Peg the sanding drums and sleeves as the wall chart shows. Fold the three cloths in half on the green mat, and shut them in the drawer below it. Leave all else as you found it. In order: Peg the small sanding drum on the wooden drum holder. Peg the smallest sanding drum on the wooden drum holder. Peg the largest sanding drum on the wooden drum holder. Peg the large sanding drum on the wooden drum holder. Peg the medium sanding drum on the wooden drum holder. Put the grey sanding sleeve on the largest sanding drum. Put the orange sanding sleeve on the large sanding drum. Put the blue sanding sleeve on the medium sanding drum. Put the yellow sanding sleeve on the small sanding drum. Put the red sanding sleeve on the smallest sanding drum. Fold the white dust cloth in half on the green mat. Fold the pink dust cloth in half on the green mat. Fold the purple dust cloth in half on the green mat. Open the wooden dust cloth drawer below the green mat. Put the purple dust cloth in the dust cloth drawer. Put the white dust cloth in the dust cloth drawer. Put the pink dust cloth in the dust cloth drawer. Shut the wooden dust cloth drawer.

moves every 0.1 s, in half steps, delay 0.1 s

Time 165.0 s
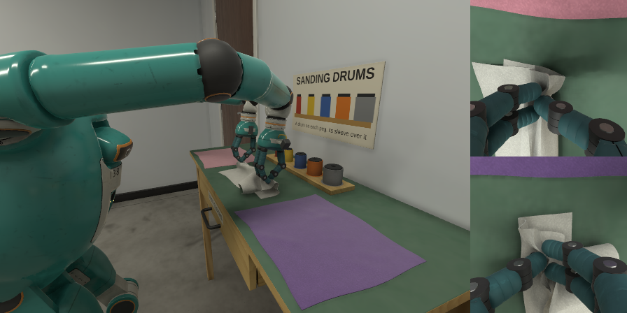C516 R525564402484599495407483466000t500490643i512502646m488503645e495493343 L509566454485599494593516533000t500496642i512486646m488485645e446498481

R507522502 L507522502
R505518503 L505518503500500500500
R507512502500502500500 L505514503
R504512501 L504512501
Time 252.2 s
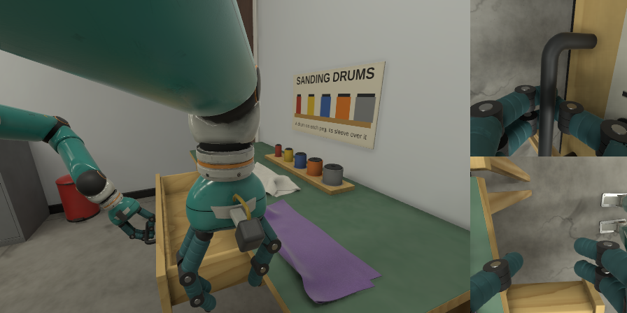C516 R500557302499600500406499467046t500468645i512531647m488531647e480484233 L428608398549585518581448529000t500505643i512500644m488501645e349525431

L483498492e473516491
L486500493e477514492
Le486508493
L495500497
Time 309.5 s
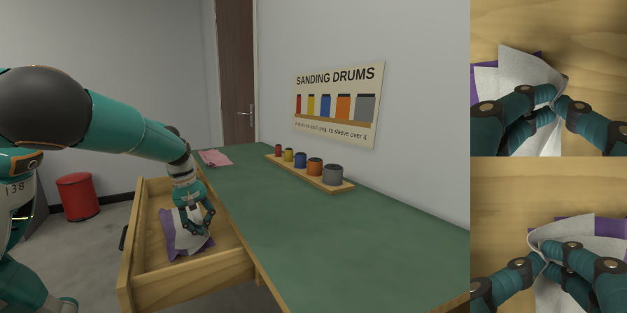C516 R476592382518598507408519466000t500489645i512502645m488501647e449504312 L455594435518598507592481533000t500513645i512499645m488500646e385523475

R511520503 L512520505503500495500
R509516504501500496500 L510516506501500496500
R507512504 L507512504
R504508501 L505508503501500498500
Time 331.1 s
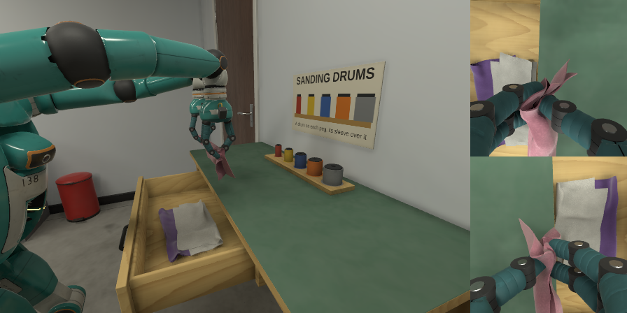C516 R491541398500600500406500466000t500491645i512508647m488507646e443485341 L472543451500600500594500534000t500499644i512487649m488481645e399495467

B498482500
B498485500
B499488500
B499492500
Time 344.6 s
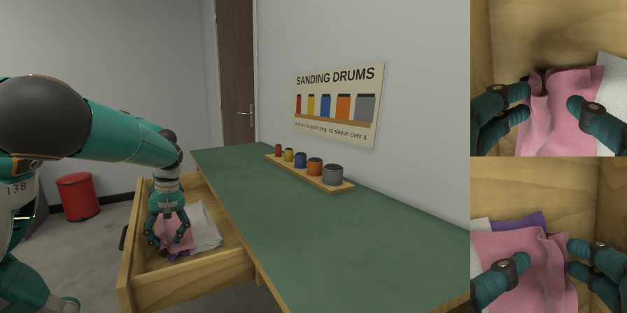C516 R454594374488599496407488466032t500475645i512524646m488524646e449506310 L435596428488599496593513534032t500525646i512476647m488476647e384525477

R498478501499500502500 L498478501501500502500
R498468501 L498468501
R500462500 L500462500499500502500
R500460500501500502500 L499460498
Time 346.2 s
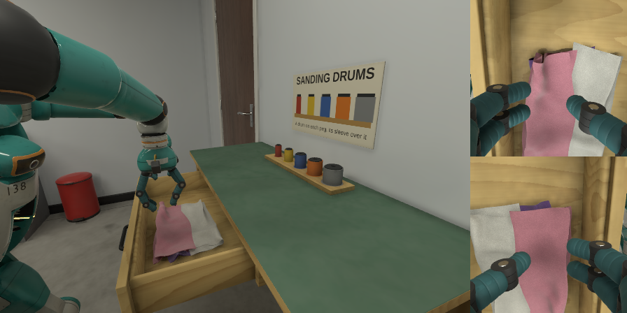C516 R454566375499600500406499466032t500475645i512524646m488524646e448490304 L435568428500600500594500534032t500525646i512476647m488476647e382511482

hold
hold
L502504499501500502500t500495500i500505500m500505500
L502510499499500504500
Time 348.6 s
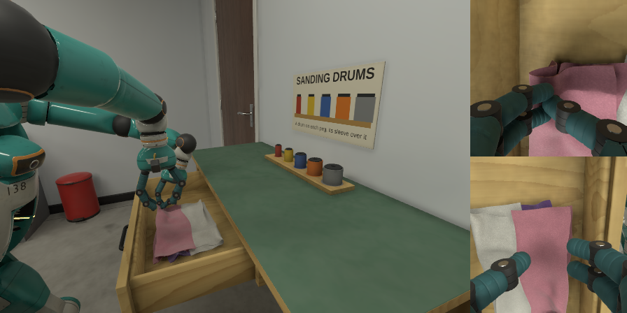C516 R454565375500600500406500466032t500475645i512524646m488524646e448489304 L433596425458590485584544530000t500503644i512496646m488496646e392528466

L488514495499500504500m500516491
L486514495499500504500t500481488
L486512495
L488510495
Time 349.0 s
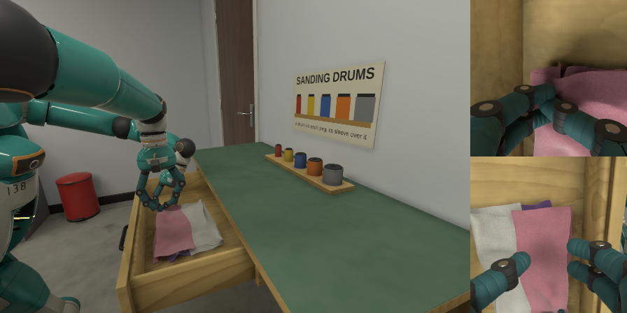C516 R454565375500600500406500466032t500475645i512524646m488524646e448489304 L431599424456588484583547530000t500500643i512498645m488498645e391530466

L488508495
L489508497
L491506498
hold
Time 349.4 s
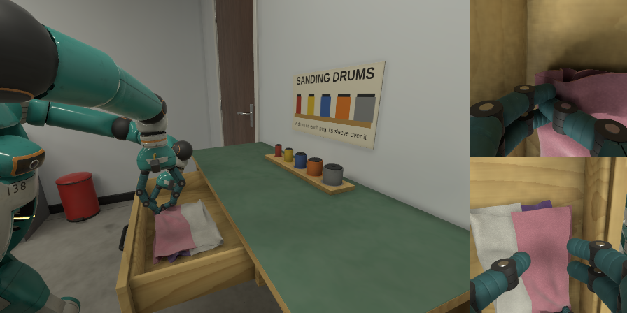C516 R454565375500600500406500466032t500475645i512524646m488524646e448489304 L428601424456588484583547530000t500500642i512498645m488498645e390531467

L498500499
hold
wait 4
L502498499
hold
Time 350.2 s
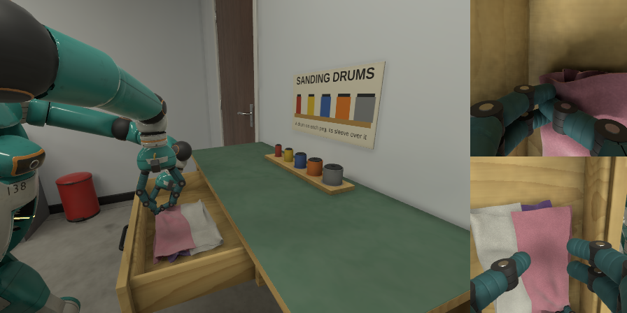C516 R454565375500600500406500466032t500475645i512524646m488524646e448489304 L428601423456588484583547530000t500500642i512498645m488498645e389531467

hold
hold
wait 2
L500496500t500484490i500514492m500514493
L500488500t500494495i500505496m500505497
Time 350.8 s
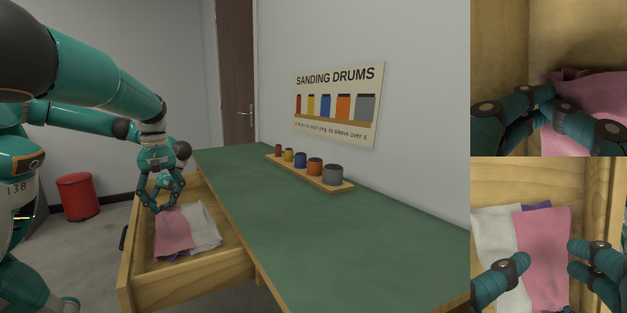C516 R454565375500600500406500466032t500475645i512524646m488524646e448489304 L428601423456588484583547530000t500500642i512498645m488498645e389531467

L501480502501500498500t500512501i500489500m500489501
L502474501501500496500t500520503i500486501m500482502
L502464501502500493500i500481502m500481502
L505454503503500489500t500515502m500486501
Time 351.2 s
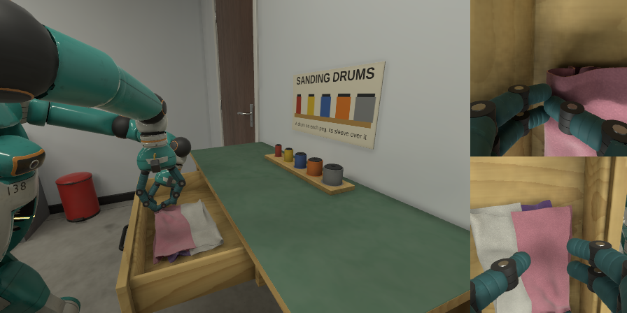C516 R454565375500600500406500466032t500475645i512524646m488524646e448489304 L428597424457589485584545530001t500509643i512491645m488491645e389529469

L508452506506500484500
L510452506507500481500m500497500
L510454508507500480500t500502500
L511454510507500480500
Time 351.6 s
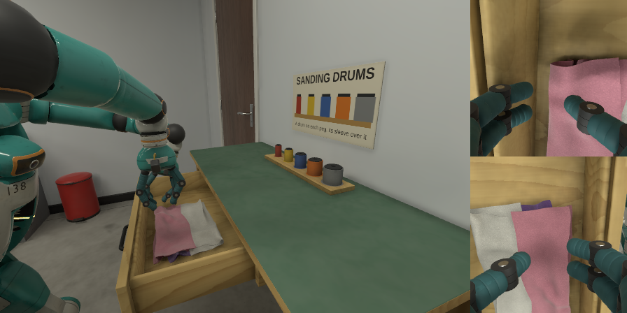C516 R454565375500600500406500466032t500475645i512524646m488524646e448489304 L430587425468594489588534532029t500523645i512478647m488477646e387523474

L508454508509500479500
L510452508509500479500
L510454508507500480500
L510456508507500480500
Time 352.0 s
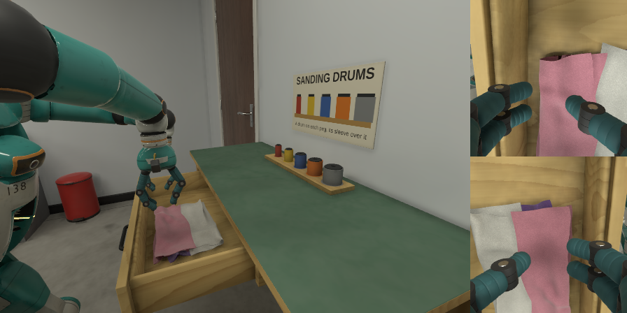C516 R454565375500600500406500466032t500475645i512524646m488524646e448489304 L433577427484599494593517533030t500524645i512477647m488477646e385516479

L508462508507500481500
L505470505505500486500
L505480503504500491500
L505486503502500493500
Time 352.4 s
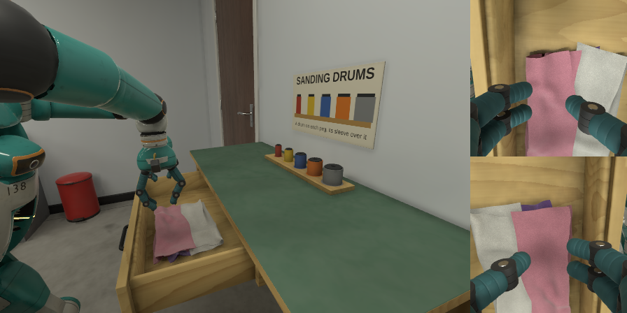C516 R454565375500600500406500466032t500475645i512524646m488524646e448489304 L435569428497600499594503534030t500524645i512477647m488477646e383512482

hold
L500498500
hold
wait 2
B495496500
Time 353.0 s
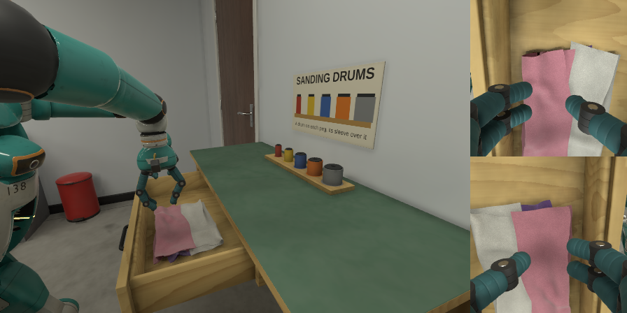C516 R454565375500600500406500466032t500475645i512524646m488524646e448489304 L435567428500600500594500534030t500524645i512477647m488477646e382511482

B485489500
B474481501
B466475501
B460471502
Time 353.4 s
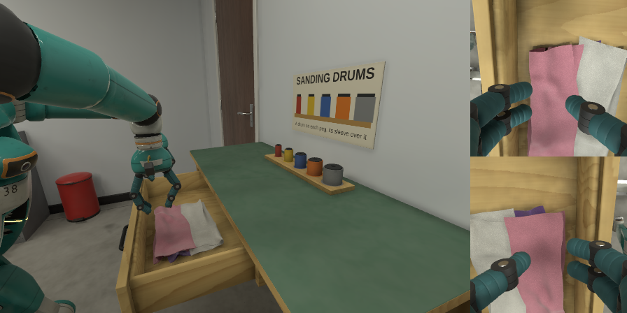C516 R451566370500600500406500466032t500475645i512524646m488524646e444489298 L432568423500600499594500534030t500524645i512477647m488477646e378511476

R499500498 B458468502
B458468501
B461471501
B466475501
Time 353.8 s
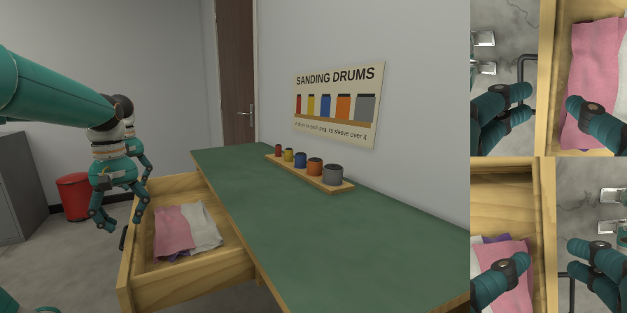C516 R438565352500600500406500466032t500475645i512524646m488524646e432489280 L418567404500600500594500534030t500524645i512477647m488477646e365511458

B474481501
B484488501
hold
hold
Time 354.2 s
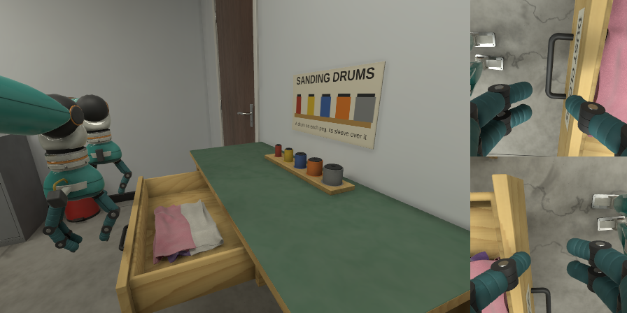C516 R429565339500600501406501465032t500475645i512524646m488524646e424489268 L410567392500600500594500535030t500524645i512477647m488477646e357511446

hold
hold
hold
hold
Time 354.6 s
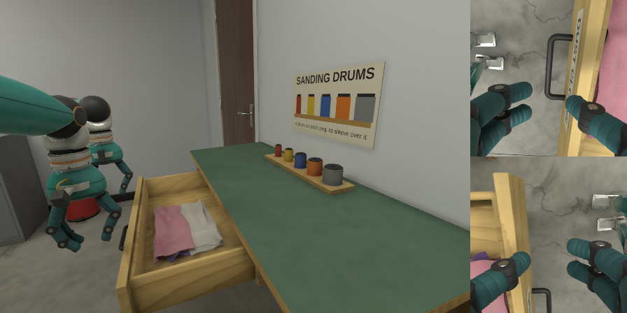C516 R430566340500600500406500465032t500475645i512524646m488524646e424489268 L410567393500600500594500535030t500524645i512477647m488477646e357511446

hold
hold
L498504499501500498500
L495510497502500493500
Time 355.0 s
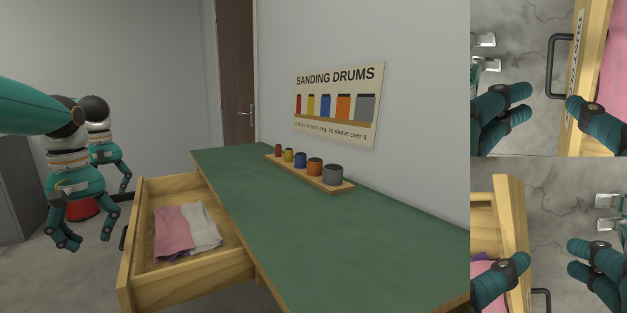C516 R430566340500600500406500465032t500475645i512524646m488524646e424489268 L410567393500600500594500535030t500524645i512477647m488477646e357511446

L493518498505500488500
L491526496506500484500
L488536493509500479500
L485542492512500474500
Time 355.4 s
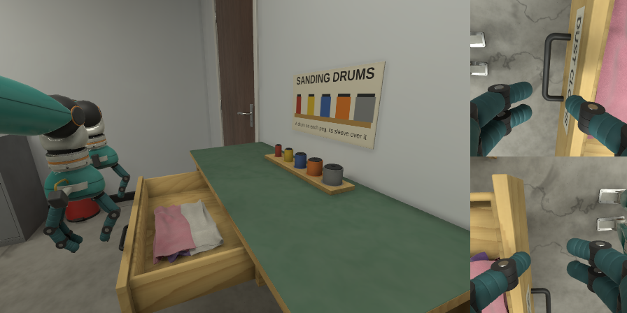C516 R430565340500600500406500465032t500475645i512524646m488524646e424489268 L409571392508600503593491534030t500524645i512477647m488477646e355512447

L485546492511500470500
L488550493511502470500
L490554494509502473500
L495558497508500475500
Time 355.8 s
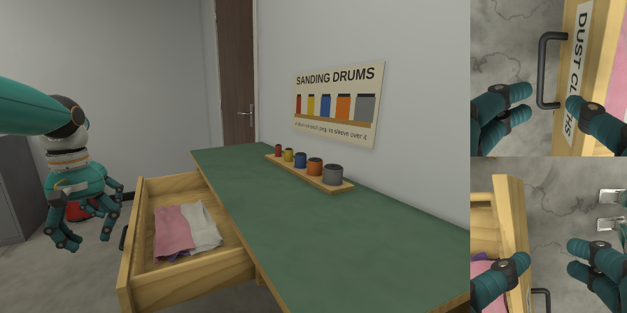C516 R430565340500600500406500465032t500475645i512524646m488524646e424489268 L406581390529595511589469532030t500524645i512477647m488477646e351519449

L502558499509500479500
L506556500507500481500
L507548502505500486500
L505538503503500489500e495520495
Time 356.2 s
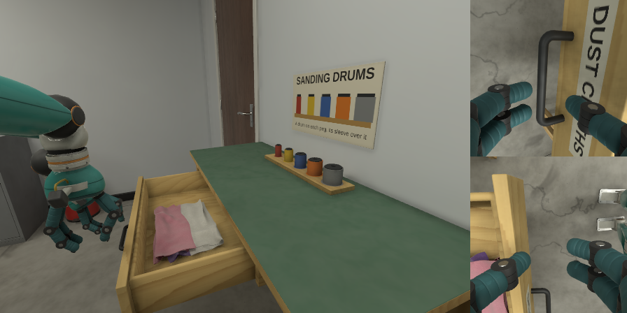C516 R430565340500600500406500465032t500475645i512524646m488524646e424489268 L407593390544588516583453530030t500524645i512477647m488477646e348529447

L505524503504500491500
L502516501
L500510500
hold
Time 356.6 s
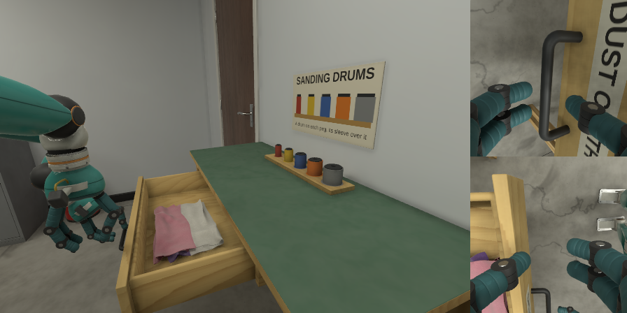C516 R430565340500600500406500465032t500475645i512524646m488524646e424489268 L408599390549585518580447529030t500524645i512477647m488477646e348532446

hold
hold
L502502501
L505506503
L507514502
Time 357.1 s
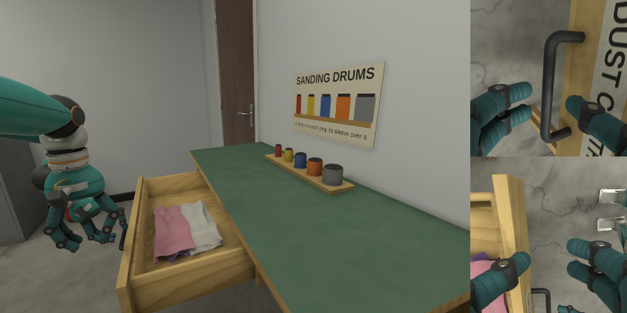C516 R430565340500600500406500465032t500475645i512524646m488524646e424489268 L408599391549585518580448529030t500524645i512477647m488477646e347532446

L509520504
L512522505
L512520505
L512520505
